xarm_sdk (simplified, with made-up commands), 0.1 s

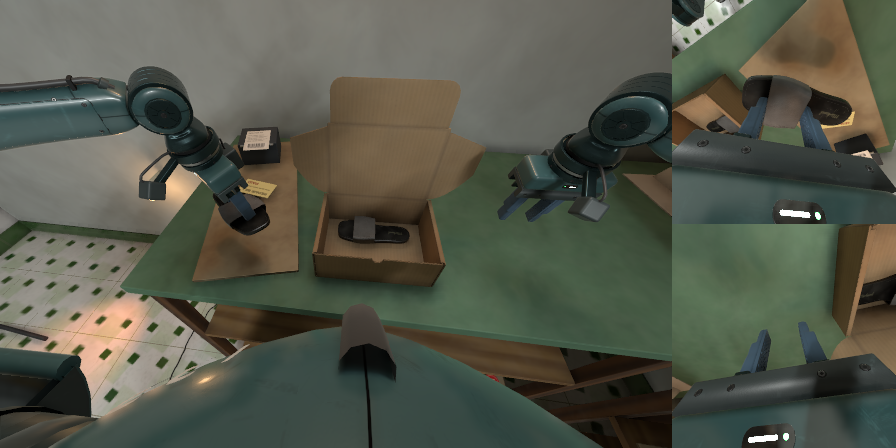R 453 -300 162, 21 0 -98, 1 100 0, 40. L 431 220 158, 16 -12 -98, 64 77 1, 46. Base. Head 5 48. Camera 108 7 485, 67 6 -74, 9 -100 0
right.set_servo_cartesian([452.9, -299.7, 162.4, -179.8, 11.8, 179.5])
right.set_gripper_position(310)
left.set_servo_cartesian([431.5, 220.3, 158.4, 179.4, 11.7, 139.8])
left.set_gripper_position(355)
base.move(0.0, 0.0, 0.0)
head.move(5.1, 48.1)

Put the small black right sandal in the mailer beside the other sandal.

right.set_servo_cartesian([453.2, -299.4, 162.1, -179.9, 11.8, 179.5])
left.set_servo_cartesian([436.0, 165.0, 160.4, 179.8, 12.0, 155.9])
left.set_gripper_position(312)
base.move(0.0, -0.2, 0.0)
